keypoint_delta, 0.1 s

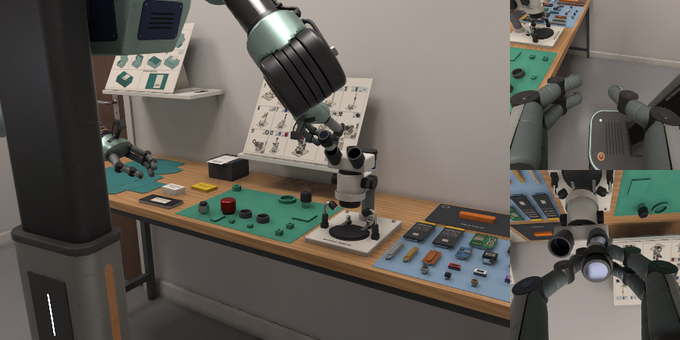R 164 244 1138, 41 70 58, -81 -1 58, 26, tips 0 -22 145, 12 21 146, -12 22 147. L -294 326 1187, 77 47 -43, -49 0 -87, 30, tips 0 24 145, 12 -23 146, -12 -23 146. Base. Camera 532, -1 27 96, 100 3 0

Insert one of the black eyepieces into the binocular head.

R498500502489499508513500491t500516494i500489497m500486495 L500500500498500496502500504t500500500i500500500m500499501 B500500500
